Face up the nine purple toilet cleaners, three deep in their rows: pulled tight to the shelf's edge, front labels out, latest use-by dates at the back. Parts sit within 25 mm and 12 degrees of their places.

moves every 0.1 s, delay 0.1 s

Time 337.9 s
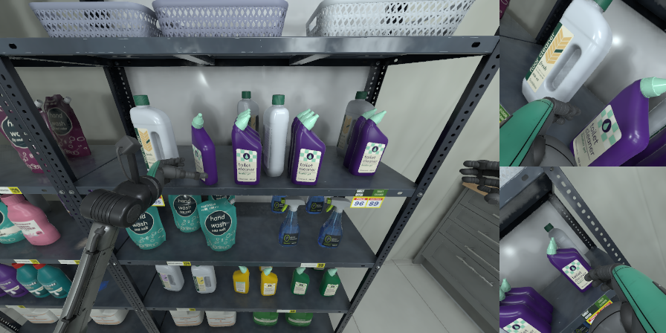C527 R598539312424526559561500579096t515483620i522611622m504611623r487611619l472609599e597600223 L458555357567526570572499431096t515517620i521390622m504389622r488388619l472391599e423608254

hold
hold
hold
hold
hold
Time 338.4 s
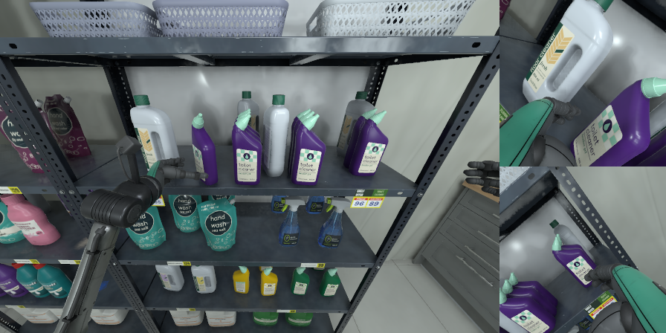C527 R598539310422525557559500581096t515483620i522611622m504611623r487612619l472609599e598599224 L458555357567526570573500431096t515517620i521390622m504389622r488388619l472391599e423608254

hold
R500500501
hold
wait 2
L502500505500496500500
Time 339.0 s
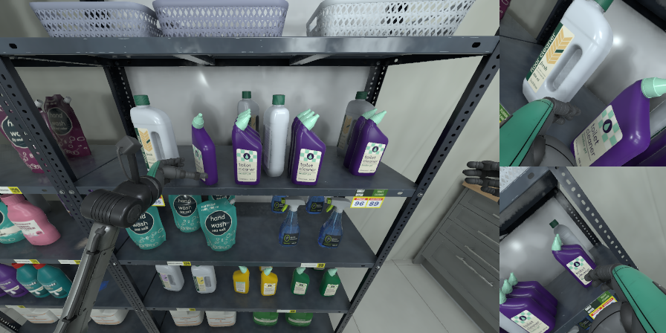C527 R598539310422525557559500581096t515483620i522611622m504611623r487612619l472609599e598599224 L458555357567526570573500431096t515517620i521390622m504389622r488388619l472391599e423608254

L503499510500493500500
L504499516500492500500
L505499520500493501500
L509499521500495501500e510495517
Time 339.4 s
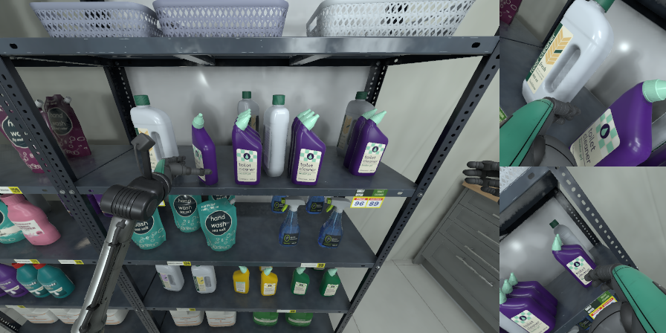C527 R598539310422525557559500581096t515483620i522611622m504611623r487612619l472609599e598599224 L459555362560526576579500438096t515517620i521390622m504389622r488388619l472391599e428608257

L511499520e501493517
L510500516e493492515
L507500512e494494511
L504500507e499497506
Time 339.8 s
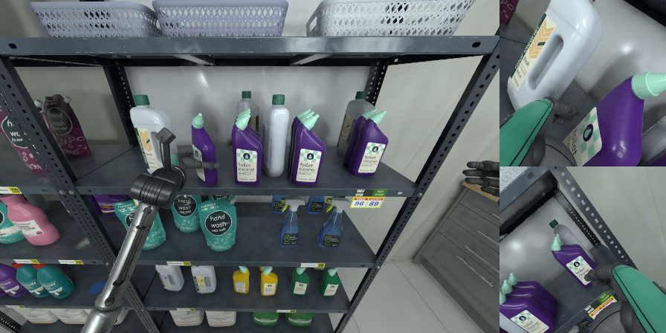C527 R598539310422525557559500581096t515483620i522611622m504611623r487612619l472609599e598599224 L463555370557526578580500441096t515517620i521390622m504389622r488388619l472391599e429605264

L502499502e500499501
hold
hold
Lt500497502i500507503m500503502r500502501l500506504
L500500501t500492504i500512503m500508503r500508503l500510506
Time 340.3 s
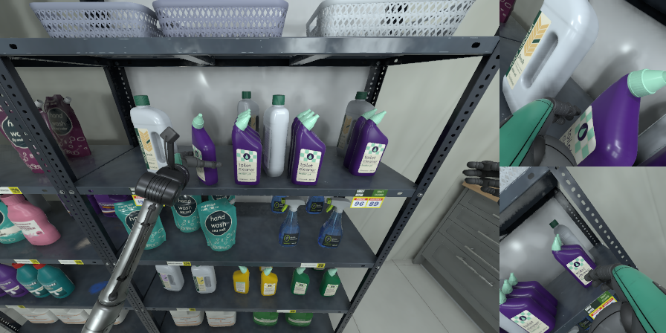C527 R598539310422525557559500581096t515483620i522611622m504611623r487612619l472609599e598600224 L464555371557526578580500441096t515517620i521390622m504389622r488388619l472391599e428604266

Lt500487503i500514502m500512502r500511503l500512507
L501500501t500487502i500511500m500512501r500510502
Lm500511500r500511500
Lt500494500m500512500r500511500l500503501
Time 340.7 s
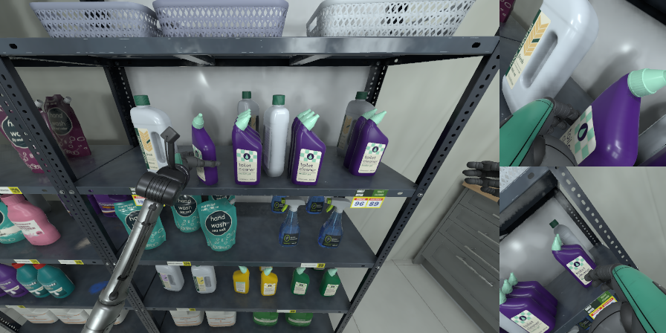C527 R598539310422525557559500581096t515483620i522611622m504611623r487612619l472609599e598599224 L464555372557526578580500441087t515505624i521406626m504400625r488399622l472402606e429604266

Lt500493501m500500501r500507500l500504502
Lt500482501i500508501m500500501
Lt501470500i500513501m500503500r500503500
Lt501470500i500515501m500506500r500504500
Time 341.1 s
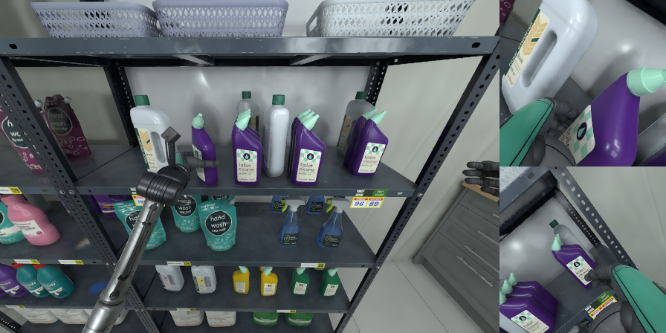C527 R598539310422525557559500581096t515483620i522611622m504611623r487612619l472609599e598599224 L464555372557526578580500441080t515501624i521407625m504405626r488407622l472407608e429604266

Lt501469498i500519500m500509499r500505500l501501501
Ll501503501
Lr500506500
hold
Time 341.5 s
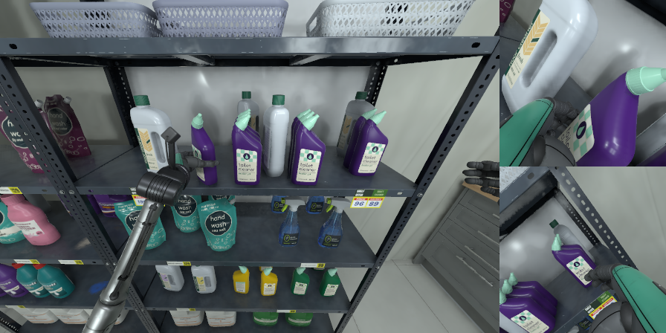C527 R598539310422525557559500581096t515483620i522611622m504611623r487612619l472609599e598599224 L464555372557526578580500441077t515499625i521408625m504406625r487406621l473409609e429604266

L500496500
L499493499
L496488493501501500500
L493485485501502500500
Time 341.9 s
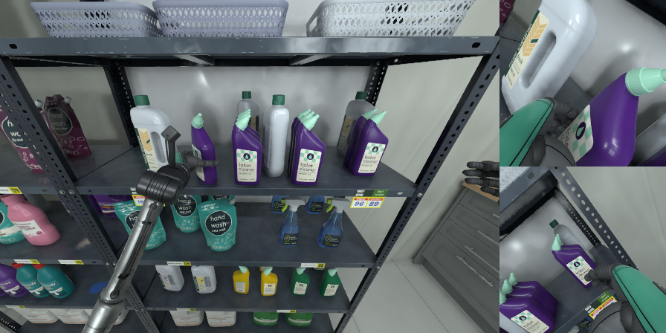C527 R598539310422525557559500581096t515483620i522611622m504611623r487612619l472609599e598599224 L464554372557527578580500441077t514499624i520408625m504406625r487406621l473411609e429604267

L488481478500504500500
L484479474500506499500t504470498
L479479475500506499500
L476481477500506500500e477495494
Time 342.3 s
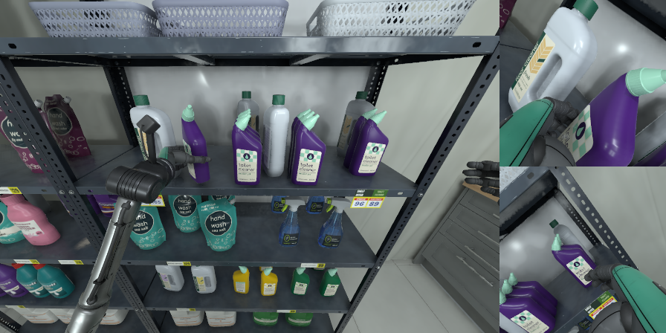C527 R598539310422525557559500581096t515483620i522611622m504611623r487612619l472609599e598599224 L459547363562526574577500436077t514499624i520408625m504406625r487406621l473411609e424604265

L473482481500506500500
L471484485500506500500
L469485487500505500500
L467488487500504500500
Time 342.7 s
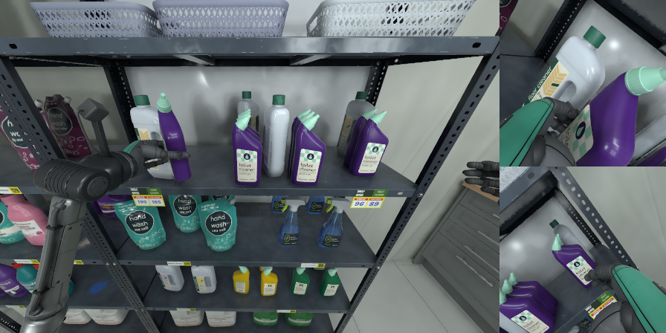C527 R598539310422525557559500581096t515483620i522611622m504611623r487612619l472609599e598599224 L449541355568526569571500430077t515499624i520408625m504406625r487407621l473411609e416602263

L464491485500503500500
L460494482501502500500
L461496481
L464497482
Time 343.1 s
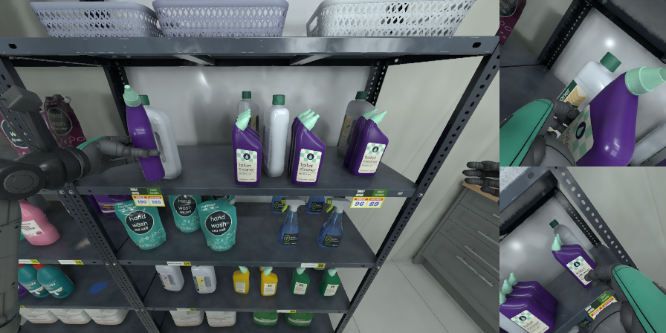C527 R598539310422525557559500581096t515483620i522611622m504611623r487612619l472609599e598600224 L433537349571526565568500426077t515499624i520408625m504406625r487407621l473411609e410601258

L470498485500498500500
L477499490499496500500
L488499495
hold
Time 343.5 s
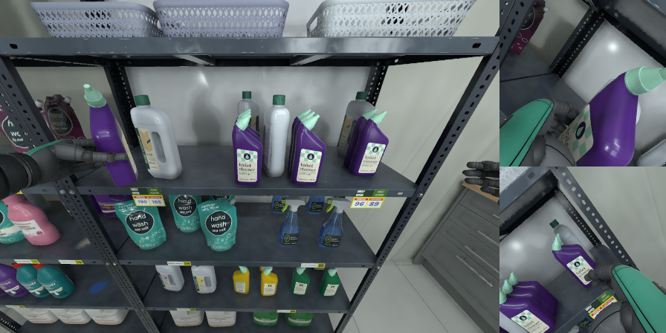C527 R598539310422525557559500581096t515483620i522611622m504611623r487612619l472609599e598600224 L420537343570525567569500428077t515499624i520408625m503406625r487407621l473411609e408601253

hold
hold
L500498499
hold
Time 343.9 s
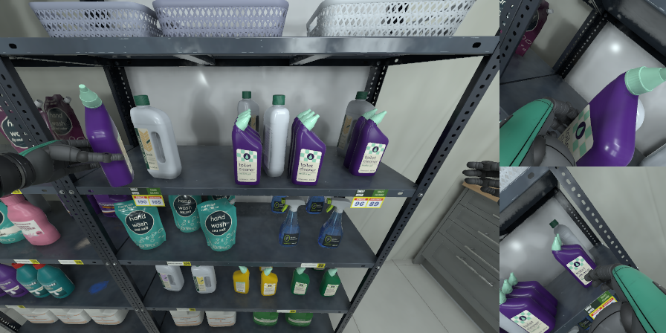C527 R598539310422525557559500581096t515483620i522611622m504611623r487612619l472609599e598600224 L419537342569526567570499429077t515499624i520408625m503406625r487407621l473411609e407601253

B500499500
B500497500
B499494500
B499490500
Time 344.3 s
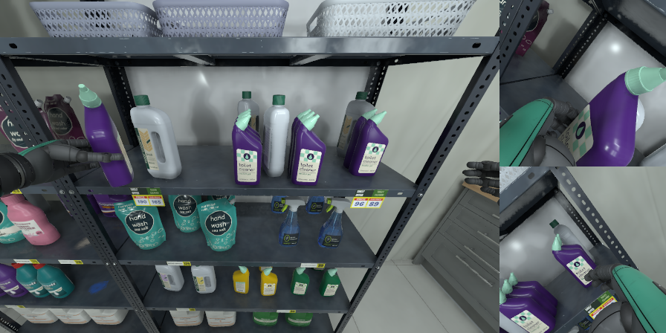C527 R598539310422526557559500581096t515483620i522611622m504611623r487612619l472609599e598600224 L419537342569526568570499429077t515499624i520408625m503406625r487407621l473411609e408601253

B499486500
B498482500
B497479500
R502500499 B497476500
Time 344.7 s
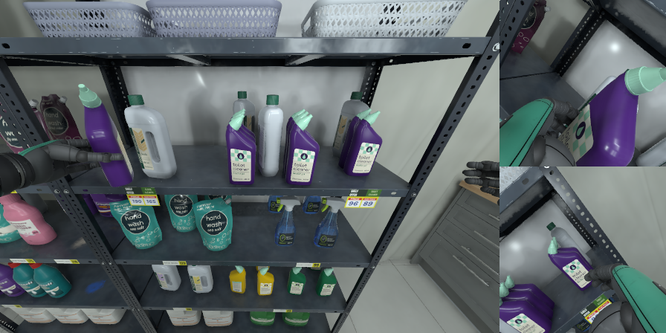C527 R598539310422526557559500581096t515483620i522611622m504611623r487612619l472609599e598600224 L419537342569526567570499429077t515499624i520408625m503406625r487407621l473411609e408601253

B498472501
L501499499 B497469501
B497466500
B496464500
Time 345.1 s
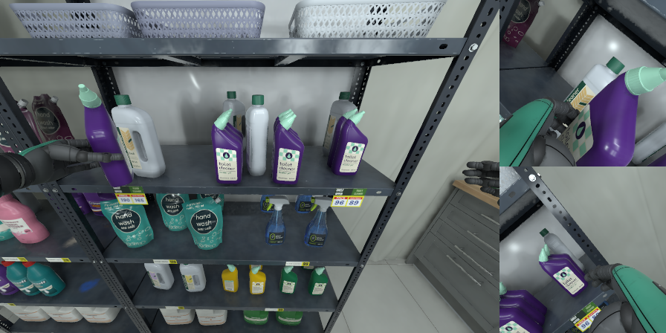C527 R598539310422526557559500581096t515483620i522611622m504611623r487612619l472609599e598599224 L419537342569526568570499429077t515499624i520408625m503406625r487407621l473411609e408601253

Li499519500r501506501 B496461500
B496458501
B496456500
B495454500
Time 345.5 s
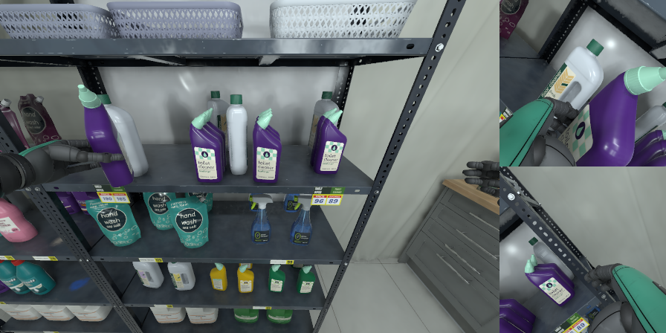C527 R598539310422525557559500581096t515483620i522611622m504611623r487612619l472609599e598599224 L419537342569526567570499429077t515499624i520408625m503406625r487407622l473411609e408601253

B495452500
B495450501
B495448501
B494447501
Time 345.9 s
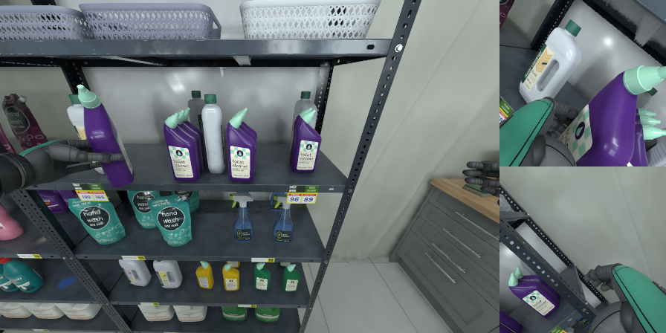C527 R598539310422525557559500581096t515483620i522611622m504611623r487612619l472609599e598599224 L419537342569526567570499429077t515499624i520408625m503406625r487407622l473411609e407601253

B494446500
B495446500
Lm501508500r501505500 B495445501
B494444501
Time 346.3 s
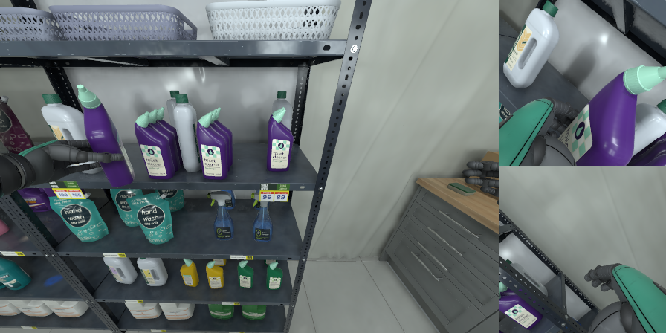C527 R598539310422525557559500581096t515483620i522611622m504611623r487612619l472609599e598599224 L419537342569526568570499429077t515499624i520408625m503406625r487407622l473411609e407601253

B494444500
B495445500
B495445501
B494446501
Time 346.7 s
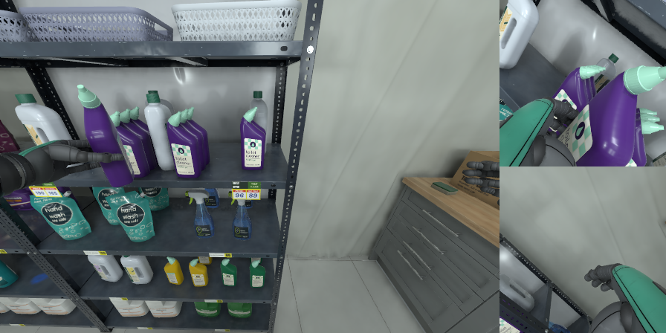C527 R598539310422525557559500581096t515483620i522611622m504611623r487612619l472609599e598599224 L419537342569526568570499429077t515499624i520408625m503406625r487407622l473411609e407601253

B494447501
B495448500
Lt502471498i501519500 B495449500
B495450500
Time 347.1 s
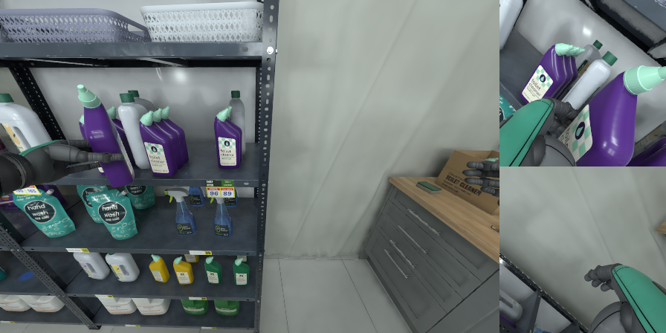C527 R598539310422525557559500581096t515483620i522611622m504611623r487612619l472609599e598599224 L419537342569526568570499429077t515499624i520408625m503406625r487407622l473411609e407601253

B495452501
B496454501
B496457500
B496459500
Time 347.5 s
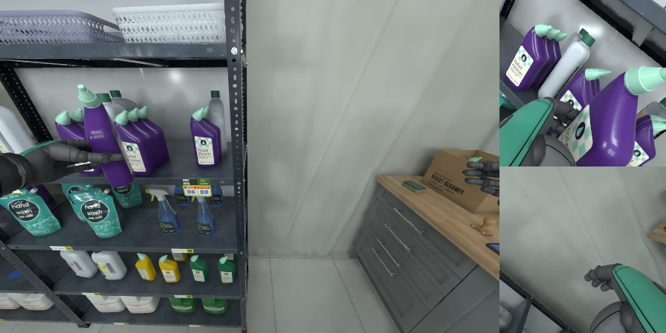C527 R598539310422525557559500581096t515483620i522611622m504611623r487612619l472609599e597599224 L419537342569526568570500429077t515499624i520408625m504406625r487407622l473411609e407601253

B496462500
B496465501
B496468501
B497470500
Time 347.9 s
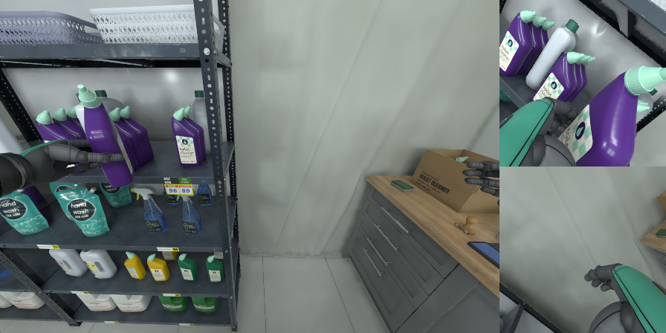C527 R598539310422525557559500581096t515483620i522611622m504611623r487612619l472609599e598599224 L419537342569526568570499429077t515499624i520408625m504406625r487407622l473411609e407601253

B498473500
B498477500
B498481500
B498484500
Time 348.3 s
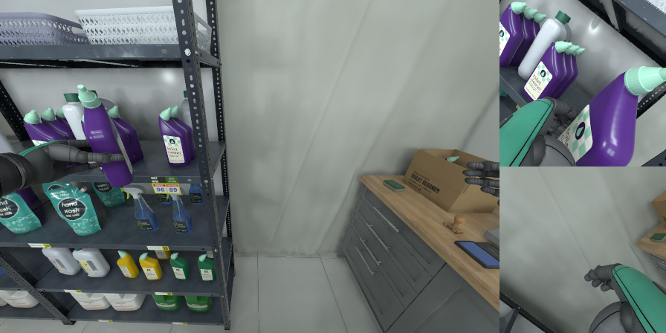C527 R598539310422525557559500581096t515483620i522611622m504611623r487612619l472609599e597599224 L419537342569526568570500429077t515499624i520408625m504406625r487407622l473411609e407601253

B499487500
B499491500
B499495500
hold
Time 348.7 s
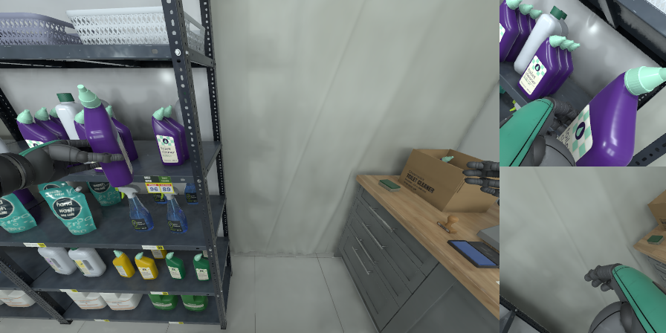C527 R598539310422525557559500581096t515483620i522611622m504611623r487612619l472609599e598599224 L419537342569526568570500429077t515499624i520408625m504406625r487407622l473411609e407601253

hold
L498502506500497500500
L499504514500493500500
L502501519500489500500t504471499m500508500
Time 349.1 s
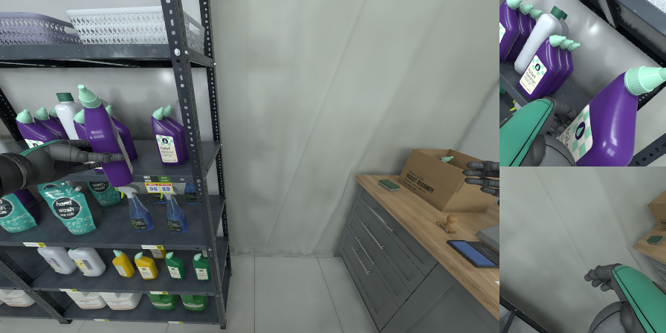C527 R598539310422525557559500581096t515483620i522611622m504611623r487612619l472609599e598599224 L419538343568526569571499430077t515499624i520408625m504406626r487407622l473411609e408601253

L504497522500485500500
L504499524500483501500
L504504526500483501500
L504510527500483500500
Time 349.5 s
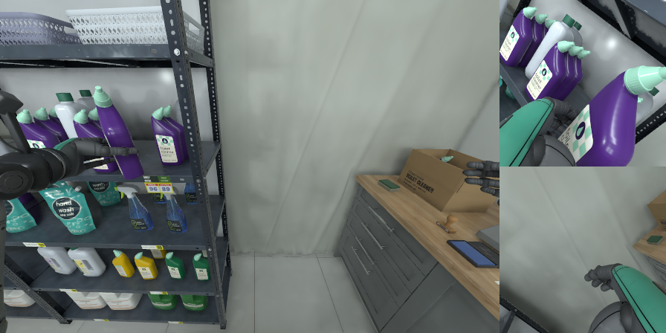C527 R598539310422525557559500581096t515483620i522611622m504611623r487612619l472609599e598599224 L419538353553526581584499445077t516499624i520408625m503407626r487407622l473411609e409600258

L504514527500483500500
L505517526500483500500
L505519524501483501500
L505519520501484501500
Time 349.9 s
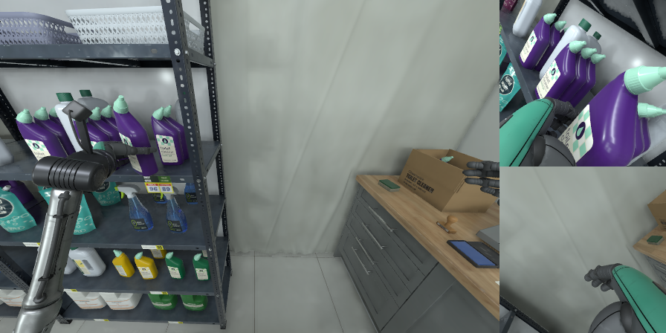C527 R598539310422525557559500581096t515483620i522611622m504611623r487612619l472609599e598599224 L420544366531526591595499468077t516499624i520408625m503407626r487407622l473411609e416601264

L504517516500487500500
L502510512500490500500
L501504509500492500500
L501501505
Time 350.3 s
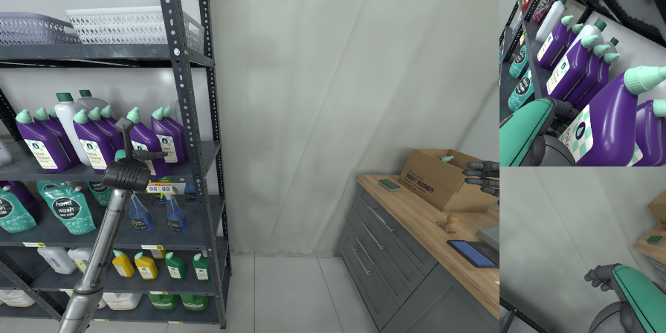C527 R598539310422525557559500581096t515483620i522611622m504611623r487612619l472609599e598599224 L421551374513526596599500487077t516499624i520408625m503407626r487407622l473411609e424602268

L501499501
hold
Lt502470498
hold
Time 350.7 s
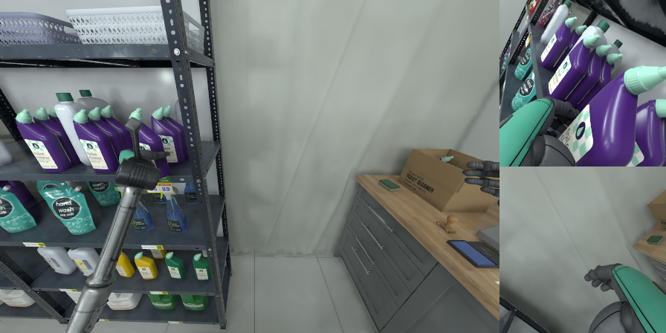C527 R598539310422525557559500581096t515483620i522611622m504611623r487612619l472609599e598599224 L421552375509526596600500491077t516499624i520408625m503407626r487407622l473411609e425602269

hold
hold
L501498498
Le497499500
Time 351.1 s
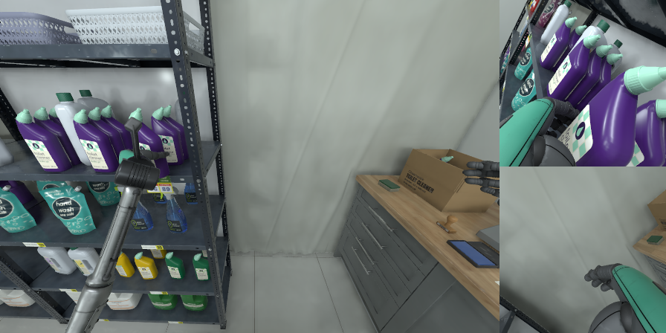C527 R598539310422525557559500581096t515483620i522611622m504611623r487612619l472609599e598599224 L421552375509526596600500490077t515499624i520408625m503407626r487407622l473411609e425602269

hold
hold
L501499505500496500500
L502499512500492500500
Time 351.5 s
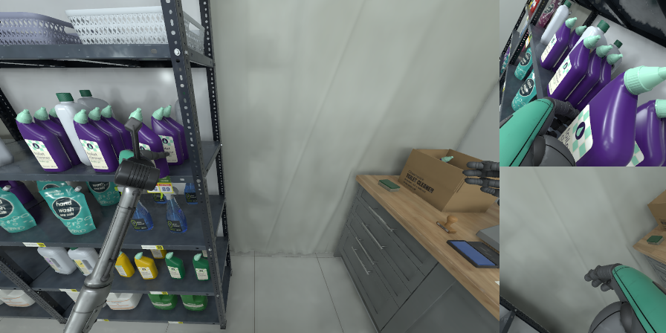C527 R598539310422525557559500581096t515483620i522611622m504611623r487612619l472609599e598599224 L421552375509526596600500490077t515499624i520408625m503407626r487407622l473411609e425601269

L504498517500489500500
L504499520500488500500
L504501519500488501500e506485521
L503502516500490500500e498484518
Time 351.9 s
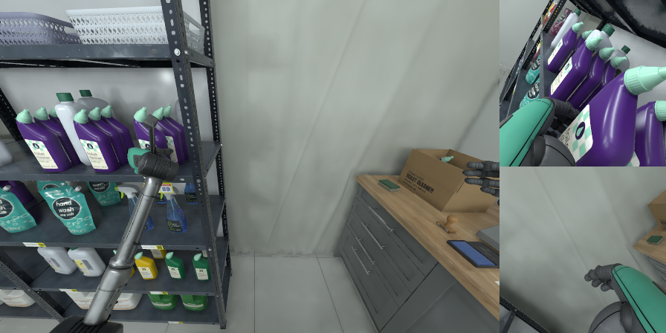C527 R598539310422525557559500581096t515483620i522611622m504611623r487612619l472609599e598599224 L422552382495526596600500505077t515499624i520408625m503407626r487407622l473411609e431598276

L501502511500492500500e500488513
L501503507500495500500e504493508
L501504503
L501505501
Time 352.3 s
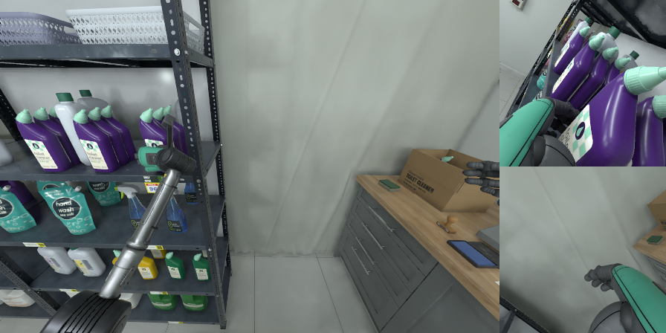C527 R598539310422525557559500581096t515483620i522611622m504611623r487612619l472609599e598600224 L422554387483526595598500517077t515499624i520408625m503406626r487407622l473411609e431593282

hold
hold
hold
hold
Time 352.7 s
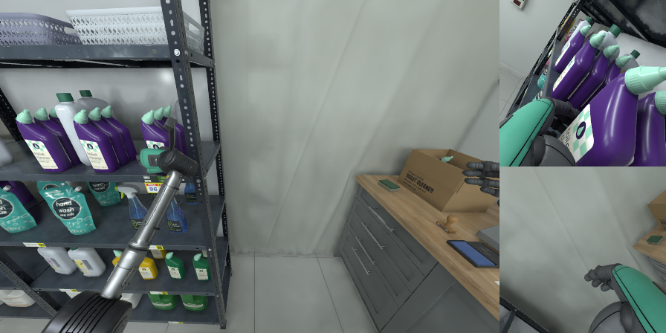C527 R598539310422525557559500581096t515483620i522611622m504611623r487612619l472609599e598600224 L422555388483526595598500517077t516499624i521408625m504407626r488407622l473411609e431593282

L500501499500499500500t500485501i499510501m500504500r500502500
L500501498t499500500i499500500m499500500r499500500l500499500
Lt500501500i500499500m500499500r500499500
L500501498t500501500i500498500m500498500r500498500l500498499
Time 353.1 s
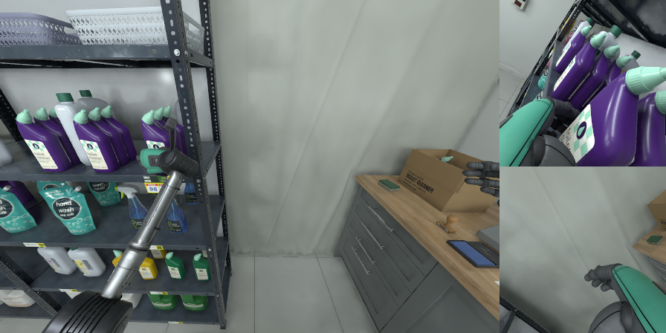C527 R598539310422525557559500581096t515483620i522611622m504611623r487612619l472609599e598600224 L422555388482526595598500518079t516500624i520408625m504406626r487407622l473411609e431593282

Lt500501500i500498500m500497500r500497500l500498499
L500499497t500501500i500497500m500497500r500497500l500497499
L501495489t499507500i500492500m500492500r500492500l500491497
L503489480t499513498i500492499m500487498r500490499l499486494
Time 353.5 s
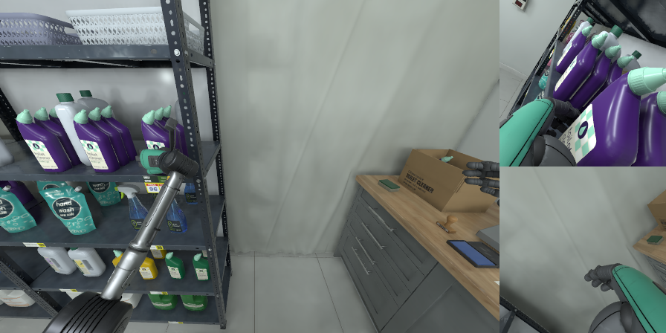C527 R598539310422525557559500581096t515483620i522611622m504611623r487612619l472609599e598600224 L422556387482526595598500518084t516503624i520405625m503403626r487404622l473409608e431594282

L504483472500501500500t499514496i500487496m500486496r500486497l499486493
L503481466500502500500t500508496m501492497l499489494e493507491
L501481460500504500500t500503498e489508487
L500483456500505500500l500497498e489510484
